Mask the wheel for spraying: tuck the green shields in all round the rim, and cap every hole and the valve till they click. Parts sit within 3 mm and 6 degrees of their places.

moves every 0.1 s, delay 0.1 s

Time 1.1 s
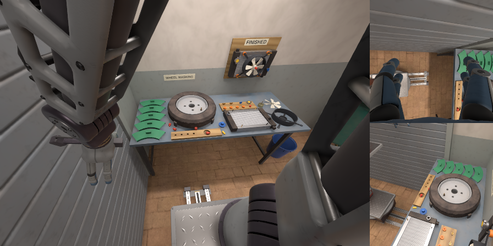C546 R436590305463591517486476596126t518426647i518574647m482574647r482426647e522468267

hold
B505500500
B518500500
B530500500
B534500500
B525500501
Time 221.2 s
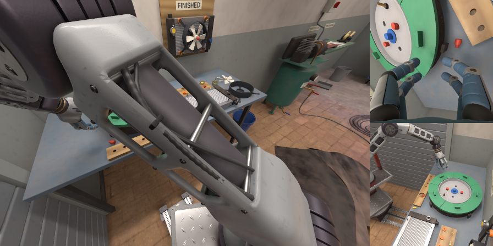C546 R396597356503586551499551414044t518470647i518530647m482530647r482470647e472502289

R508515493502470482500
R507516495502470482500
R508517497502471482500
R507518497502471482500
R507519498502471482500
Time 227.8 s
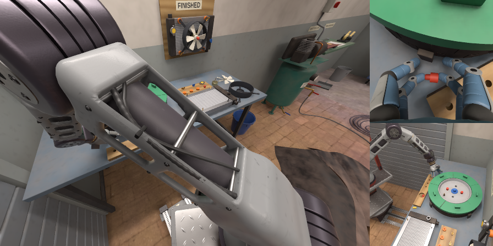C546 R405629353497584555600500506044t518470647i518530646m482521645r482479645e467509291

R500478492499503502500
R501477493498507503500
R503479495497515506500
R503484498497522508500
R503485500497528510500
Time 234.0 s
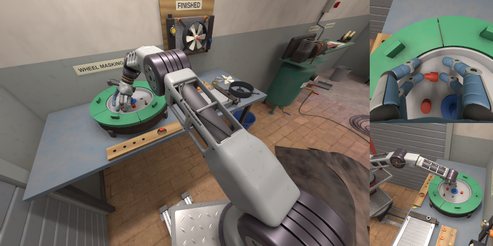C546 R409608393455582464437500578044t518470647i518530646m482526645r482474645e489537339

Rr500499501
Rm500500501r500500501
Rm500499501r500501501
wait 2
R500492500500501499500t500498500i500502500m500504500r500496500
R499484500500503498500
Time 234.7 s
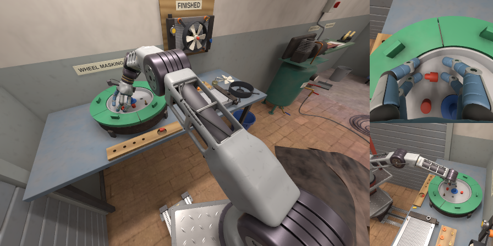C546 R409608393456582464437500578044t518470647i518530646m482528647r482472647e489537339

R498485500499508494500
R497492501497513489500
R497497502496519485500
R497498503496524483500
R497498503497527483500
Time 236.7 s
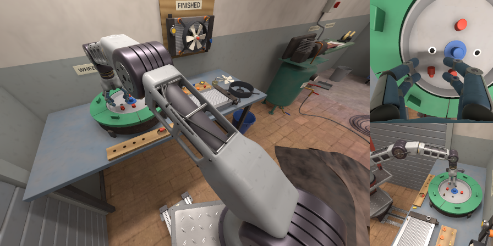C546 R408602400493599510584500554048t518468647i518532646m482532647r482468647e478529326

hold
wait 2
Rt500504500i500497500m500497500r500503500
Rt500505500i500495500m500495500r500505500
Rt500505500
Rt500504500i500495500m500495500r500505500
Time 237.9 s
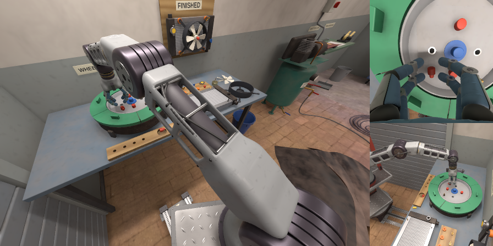C546 R408604400493599510584500554031t518477646i518524646m482524646r482477646e478530327

R499516501
R500513501
R500512501
R500508500
hold
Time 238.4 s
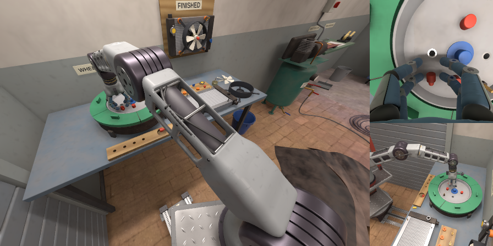C546 R408610400493599510583500555033t518475647i518525647m482525646r482475646e477532327

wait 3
Rm500498501r500502501
hold
hold
Rm500497500r500503500
Rm500497500r500503500
Rm500497500r500503500
Rm500497500r500503500
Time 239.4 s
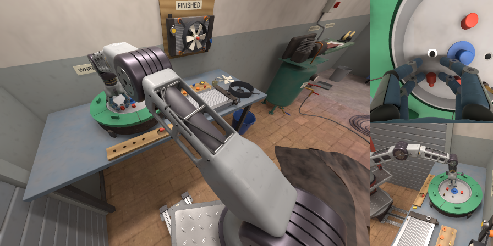C546 R408610400493599510583500556033t518475647i518525647m482521647r482479647e477532327

Rm500496500r500504500
hold
Rm500496499r500504499
Rm500496499r500504499
Rm500495499r500505499
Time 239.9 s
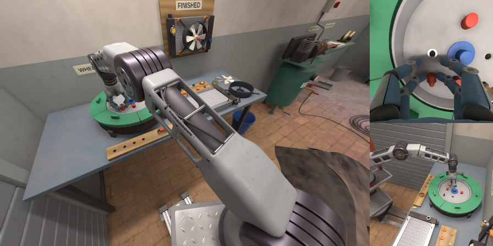C546 R408610400493599510583500556033t518475647i518525647m482518647r482482647e477532327

R500499500m500495499r500505499
R500493500
R500484499
R501476499501498500500
R501472498503496501500
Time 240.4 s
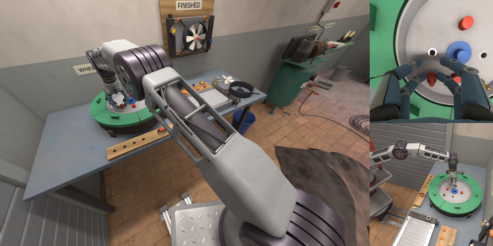C546 R408605400493599510583500556033t518475647i518525647m482517647r482483647e478530327

R501470498505491504500
R503470499507486507500
R510476504509483509500
R516483508510483510500
R519490509508485509500
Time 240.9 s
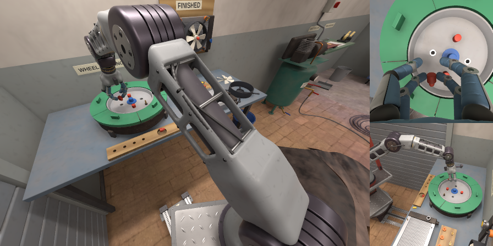C546 R410592401479596519569500573033t518475647i518525647m482517647r482483647e484514322

R517494509506488507500
R510498506503493504500
hold
hold
R500500500
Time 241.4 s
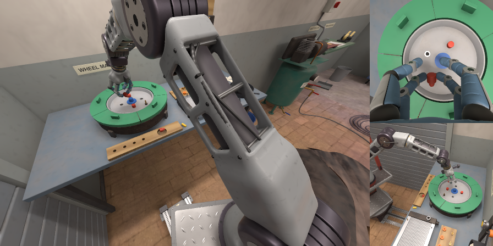C546 R416590404468592522558500582034t518475647i518525647m482517647r482483647e493505320

R501500501500499500500
R508500504502496503500
R515499508503491506500
R521498512504488508500
R523499514505486509500
R525500514505485510500
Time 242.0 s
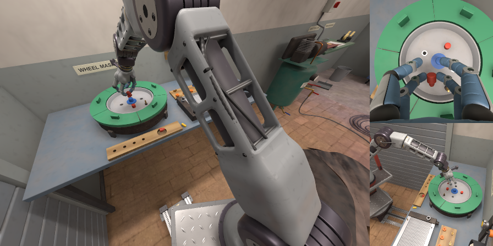C546 R422589408458588522546500589034t518475647i518525647m482517647r482483647e501501322

R525499515504485511500
R526500515503485511500
R526503515503483512500
R525508515503481514500
R523513514503480515500
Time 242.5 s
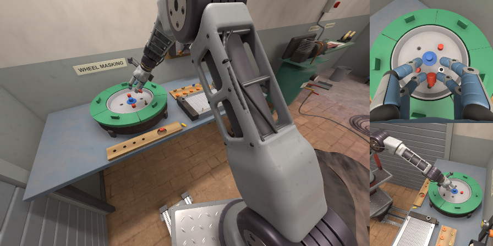C546 R434590414439578514523501597034t518475647i518525647m482517647r482483647e510502329

R517519511502481515500
R511523506500483513500
R505522503500487510500
R503515501500491507500
R501508500500495504500
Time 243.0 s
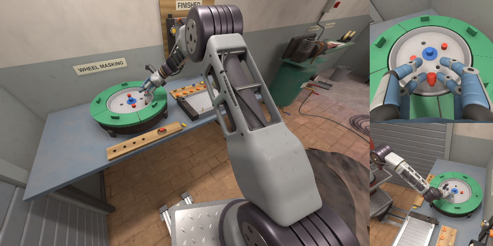C546 R441599418421560492490500600034t518475647i518525647m482517647r482483647e517519344

R500503500
hold
hold
hold
R503505500
R507508500
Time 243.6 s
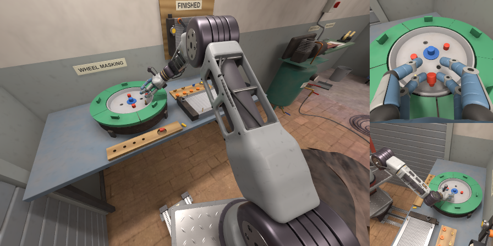C546 R441601418420558490487500599034t518475647i518525647m482517647r482483647e518520345

R509505501
R509499501
R509496501
R509495501
R509496502
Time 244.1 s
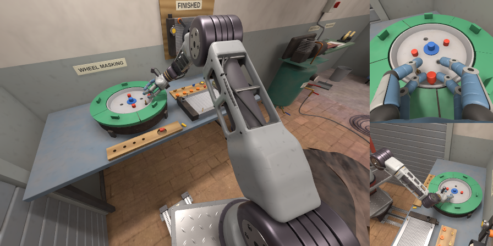C546 R446601419419558490487500599034t518475647i518525647m482517647r482483647e520519345

R509498501
R506499501
hold
hold
hold
R494498499500501500500
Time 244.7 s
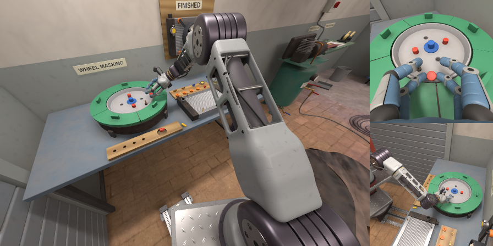C546 R449601419420559490487500599034t518475647i518525647m482517647r482483647e521519346

R488496498500504500500
R485494499500511501500
R486496501501518502500
R486500501500521501500
R488505501499521499500
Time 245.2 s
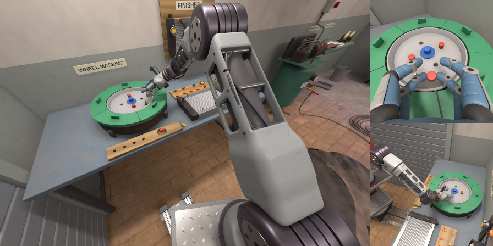C546 R442599419418557505506499600034t518475647i518525647m482517647r482483647e518511340

R492507501499517498500
R498507500500512498500
R500504500
hold
hold
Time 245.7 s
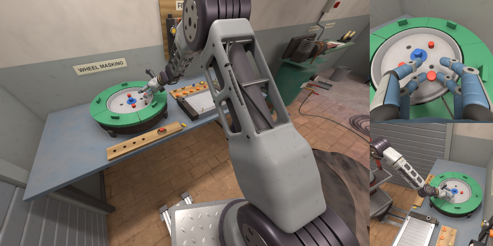C546 R440601420422559522527500596034t518475647i518525647m482517647r482483647e516507336

hold
hold
R493501502499500499500
R485502504499500498500
R480503505499500497500
R481502506499500498500
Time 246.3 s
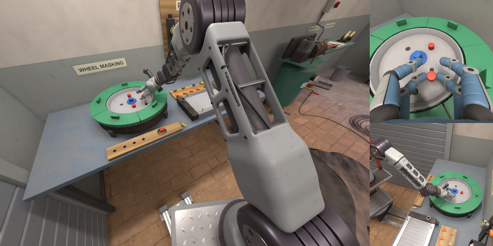C546 R435602421424561522527500596034t518475647i518525647m482517647r482483647e513510337

R484503505499500498500
R489505503
R494506501
R498508501
R500506500
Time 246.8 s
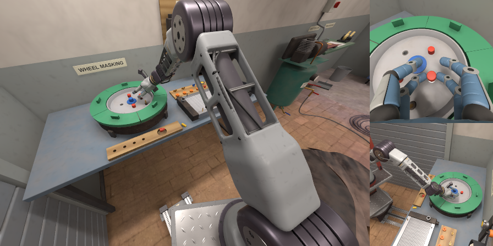C546 R430605423425562521527501596034t518475647i518525647m482517647r482483647e510513338

hold
hold
hold
Rm500513500r500487500
Rm500517499r500483499
hold
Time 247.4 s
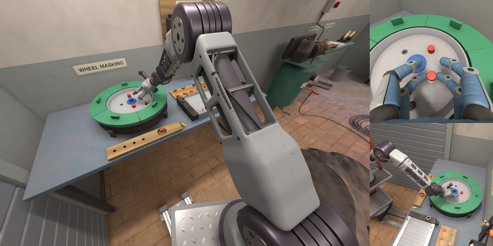C546 R430606423425562521527500596034t518475647i518525647m482518647r482482647e509514338

Rm500506499r500494499
Rm500498500r500503500
Rm500494500r500506500
hold
hold
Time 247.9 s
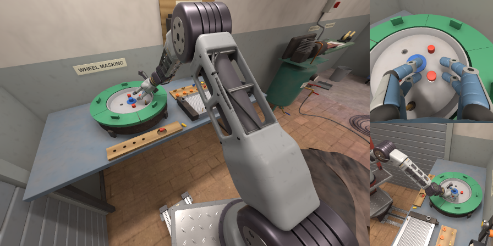C546 R430606423425562521527501596034t518475647i518525647m482528647r482472647e509514338

hold
R500493500499500498500
R499488500499500496500
R498488500498500495500
R498494500498500494500
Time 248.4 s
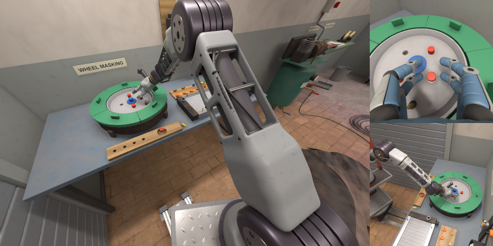C546 R430603423426564521527500596034t518475647i518525647m482527646r482473647e509513337

R498496501498500493500
R498497501498500492500
R498499500498500492500
R498499500498500492500
R498499500498500492500
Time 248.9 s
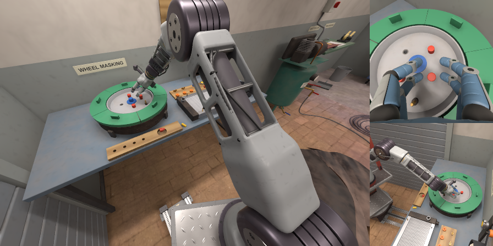C546 R429601423436575518527501596034t518475647i518525647m482527646r482473647e506513336

R498498501498501491500
R498499500497501491500
R498499500497500490500
R498499501497500490500
R497498501498500490500
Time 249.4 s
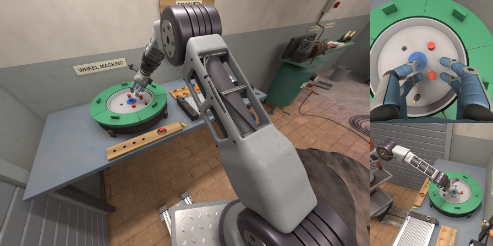C546 R428600423449585514528500596034t518475647i518525647m482527646r482473647e502516336

R498500501498500491500
R498499500498500494500
R500500500499500497500
hold
hold
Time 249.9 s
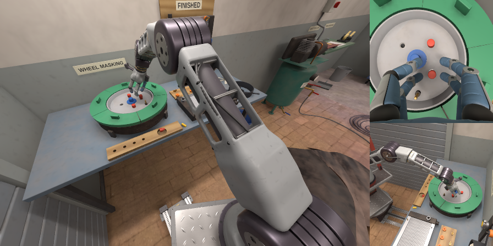C546 R428600424459590512528500596034t518475647i518525647m482527646r482473647e499520337

hold
Rm500491500r500509500
Rm500485501r500515501
Rm500485500r500515500
Rm500488500r500513500
hold
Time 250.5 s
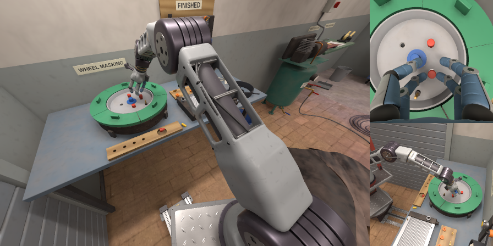C546 R428600424459590512528500596034t518475647i518525647m482513647r482486647e500520337

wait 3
Rm500499500
hold
hold
R500503500
R500506501
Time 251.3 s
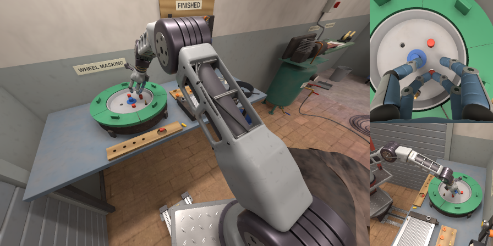C546 R428601424459590512528500596033t518475646i518525647m482508647r482492647e499520337

R500507501
R500506501
R500506500
R500507500
R500508500m500500499r500499499
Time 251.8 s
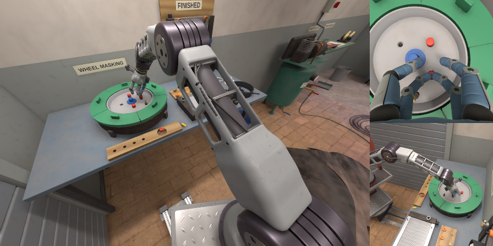C546 R428603424459590512528500596033t518475646i518525647m482508647r482492647e499521338

R500509500
R500507499r500498500
R500507499r500498501
Rm500499500r500498502
hold
